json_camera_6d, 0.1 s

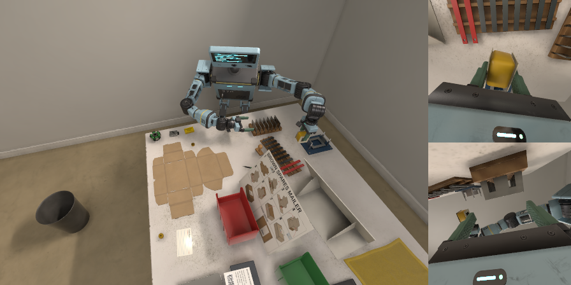R 250 -134 1443, 97 -4 26, -20 -74 64, 110. L 552 -42 1262, 0 63 77, -15 -77 63, 47. Base. Camera 1107, -3 -66 -75
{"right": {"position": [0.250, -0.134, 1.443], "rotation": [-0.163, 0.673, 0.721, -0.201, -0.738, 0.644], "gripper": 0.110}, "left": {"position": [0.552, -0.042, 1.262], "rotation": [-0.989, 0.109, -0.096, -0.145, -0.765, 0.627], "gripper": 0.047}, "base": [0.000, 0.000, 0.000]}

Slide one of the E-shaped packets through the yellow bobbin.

{"right": {"position": [0.250, -0.134, 1.444], "rotation": [-0.163, 0.674, 0.721, -0.201, -0.738, 0.644], "gripper": 0.110}, "left": {"position": [0.613, -0.054, 1.270], "rotation": [-0.982, 0.153, -0.110, -0.188, -0.755, 0.628], "gripper": 0.037}, "base": [0.000, 0.000, 0.000]}
